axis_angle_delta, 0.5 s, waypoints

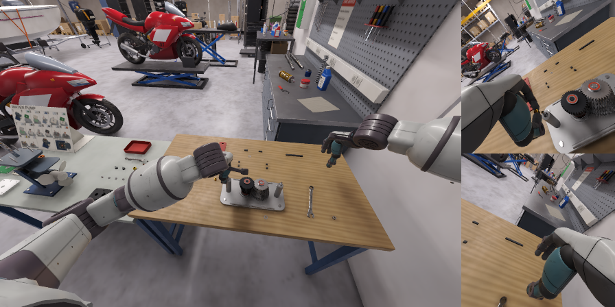R 692 -365 179, 0 -1 -100, 98 -17 1, 68, tips 21 13 153, 34 102 155, 9 102 154. L 564 82 131, 1 0 -100, -100 -1 -1, 0, tips 24 -43 133, 27 -71 135, 9 -55 83. Base. Camera 157 10 670, 71 9 -70, 12 -99 0

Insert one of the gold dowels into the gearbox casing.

right position: 0.0 0.0 0.0; gripper: 6.9; thumb: 0.0 0.0 0.0; index: 0.0 0.0 0.0; middle: 0.0 0.0 0.0
left position: 0.4 -0.6 -0.5; rotation: -0.87 -0.47 -0.13 0.2; thumb: 0.0 -0.3 -0.1; index: 0.0 0.3 -0.1; middle: 0.0 0.0 0.0
base: 0.0 0.0 0.0
